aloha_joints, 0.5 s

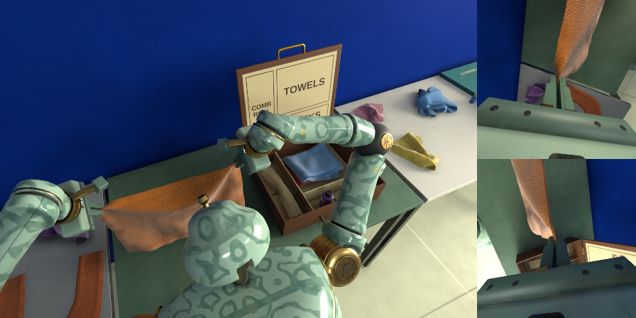R joints 156 41 -82 115 -99 111 -48, 434 -116 345, 44 21 -88, 90 0 44, 3. L joints 156 63 -82 116 162 -128 14, 437 267 345, 44 -15 -88, -89 0 -45, 4. Torso joints 157. Base. Camera -30 48 924, 62 -22 -75, -38 -92 -5
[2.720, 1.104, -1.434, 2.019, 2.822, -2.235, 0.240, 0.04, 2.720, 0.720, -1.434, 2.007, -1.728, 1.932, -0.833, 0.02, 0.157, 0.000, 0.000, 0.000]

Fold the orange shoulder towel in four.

[2.828, 1.143, -1.571, 2.069, 2.856, -2.180, 0.209, 0.03, 2.650, 0.734, -1.357, 2.067, -1.744, 1.982, -0.795, 0.00, 0.157, 0.000, 0.000, 0.000]
